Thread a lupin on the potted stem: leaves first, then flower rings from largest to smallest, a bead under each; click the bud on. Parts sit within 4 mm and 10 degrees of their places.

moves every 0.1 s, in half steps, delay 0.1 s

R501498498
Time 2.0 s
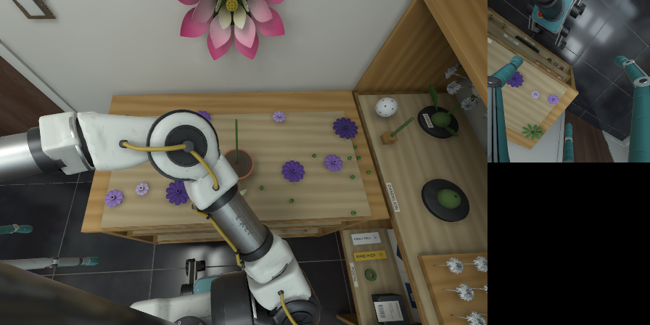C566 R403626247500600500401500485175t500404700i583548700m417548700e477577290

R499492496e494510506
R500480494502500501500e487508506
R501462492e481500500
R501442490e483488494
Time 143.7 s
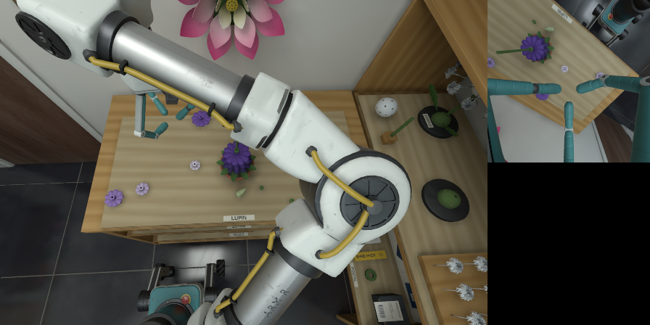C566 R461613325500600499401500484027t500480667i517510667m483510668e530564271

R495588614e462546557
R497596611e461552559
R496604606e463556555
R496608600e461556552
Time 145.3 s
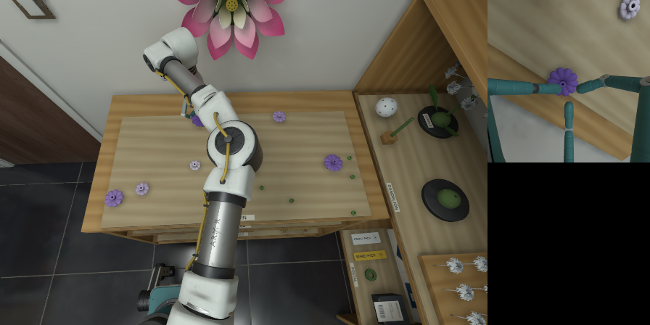C566 R458688387500600499401500485027t500480667i517510667m483510668e492607302

R499544521e450540504
Re472524501
hold
hold
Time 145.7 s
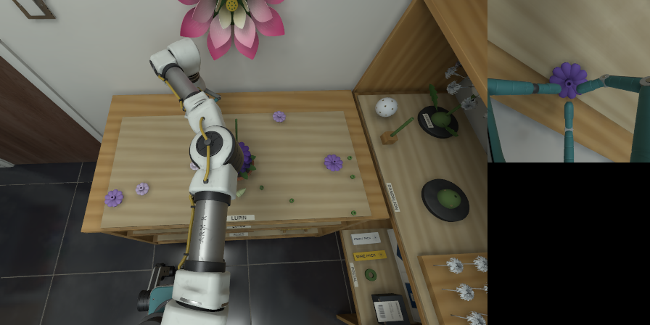C566 R459696391500600499401500485027t500480667i517510667m483510668e486611303

hold
R497496495
R497502495
R497514495
R496532494
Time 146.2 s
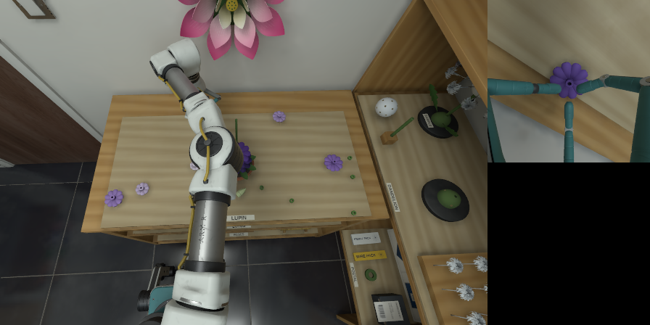C566 R458696391500600500401500485027t500480667i517510667m483510668e487611303

R496548494
R497552495502502501500
R497546495
R499534496
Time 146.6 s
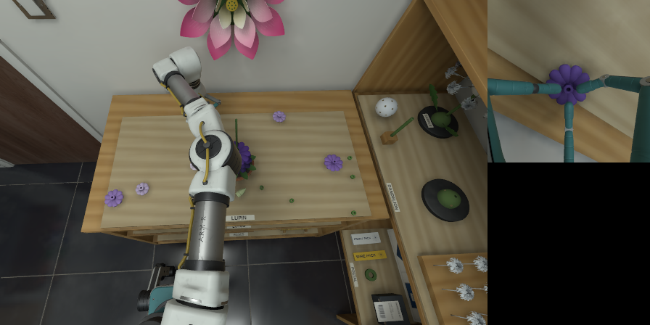C566 R458704391500600500401500485027t500480667i517510667m483510668e486615303

hold
hold
hold
hold
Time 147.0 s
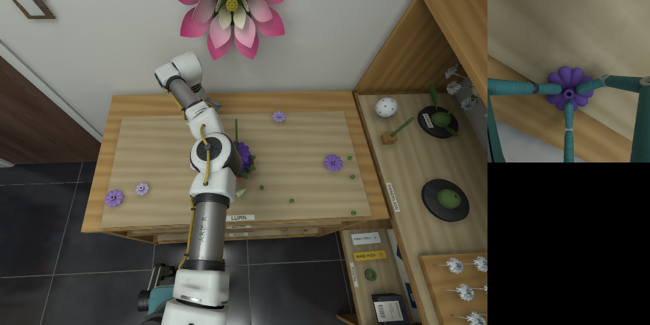C566 R458707391500600500401500486027t500481667i517510667m483510668e486618303

Rt500504501i496497500m504497500
hold
Rt500504501i496497500m504497500
Rt500504500i496498500m504498500
Rt500505500i496498500m504498500
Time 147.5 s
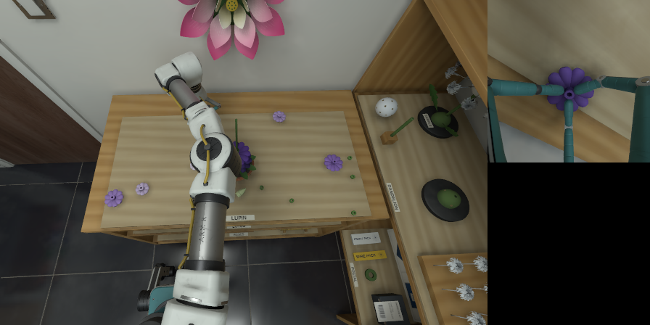C566 R458707391500600500401500486017t500485667i513507667m487507668e486618303

Rt500501500i500501500m504498500
Ri500499500m501500500
Rt500502499i497497498m503498498
R500492494i496497498m502499498
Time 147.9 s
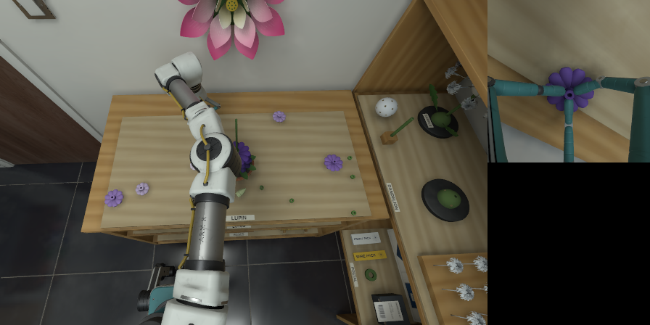C566 R458707391500600500401500485013t500487667i512507668m489506668e486618303

R500476494
R497452489e509472499
R495422477
R491398463
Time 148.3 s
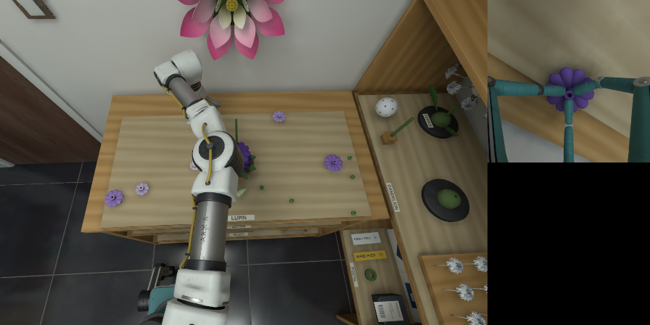C566 R458702390500600500401500485013t500488667i512507667m489506667e489614303

R490380448
R487370437e566416480
R486364430
R489362427
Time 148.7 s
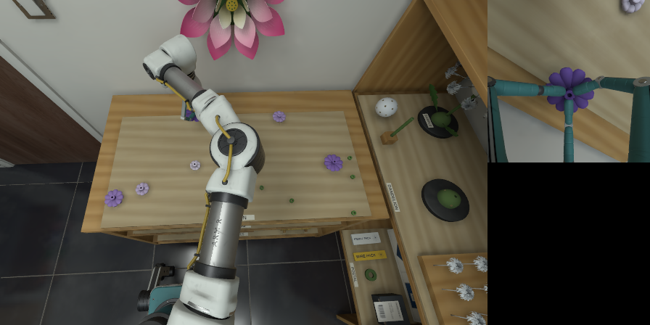C566 R456682381500600501401500485013t500488667i512507667m489506667e501600299

R493362428
R500362430e544430468
R506364430e544430464
R517364432
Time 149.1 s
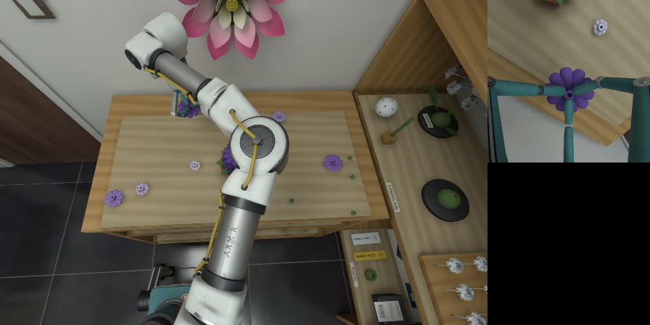C566 R456663371500600501401500485013t500488667i512507667m489506667e508591295

R531366432
R545370435e548446457
R560376436e551450454
R573386434e560456446
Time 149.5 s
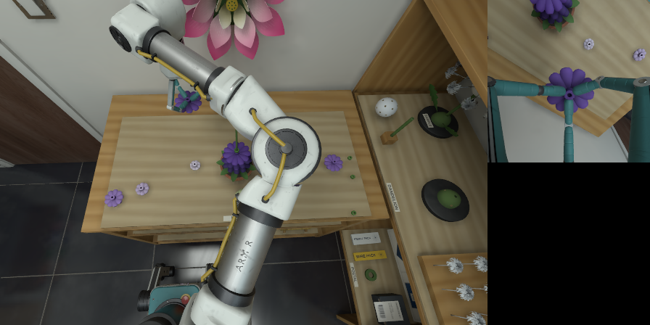C566 R463639360500600501401500486013t500488667i512507667m489506667e519578286

R586400427e570468441
R596416422e579476434
R602428416
R605440415
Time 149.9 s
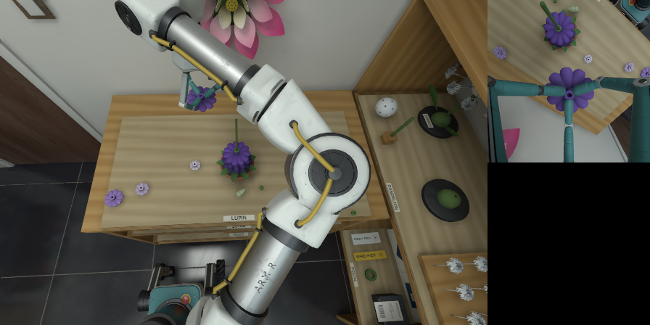C566 R475626350500600501401500485013t500488667i512507667m489506667e528573279

R602450416
R591462425
R572474438
R548482457
